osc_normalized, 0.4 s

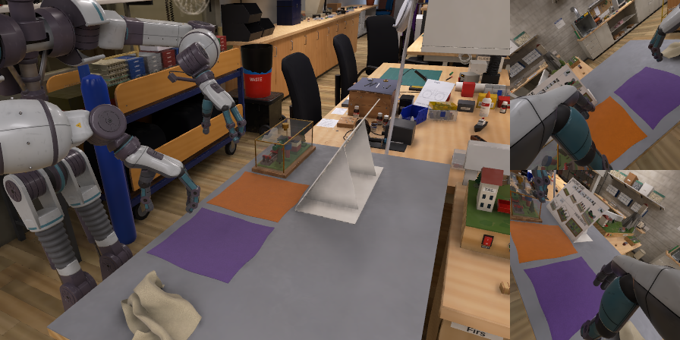R 578 -132 1003, 0 0 -100, 89 46 0, 82, tips 21 7 153, 30 108 155, 6 110 154. L 528 223 1063, 0 1 -100, -98 17 0, 107, tips 22 10 153, 30 -124 155, 6 -112 154. Base. Camera 1164 -799 1506, -41 80 -44, 90 44 -3

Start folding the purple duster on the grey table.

[-0.080, -0.026, -0.190, -0.010, -0.001, -0.161, -0.13, 0.000, 0.045, 0.000, 0.000, -0.039, 0.000, 0.000, -0.037, 0.000, 0.067, -0.358, -0.275, -0.006, -0.001, -0.056, -0.75, 0.000, 0.000, 0.000, 0.000, 0.000, 0.000, 0.000, 0.040, 0.000, 0.000, 0.000, 0.000]
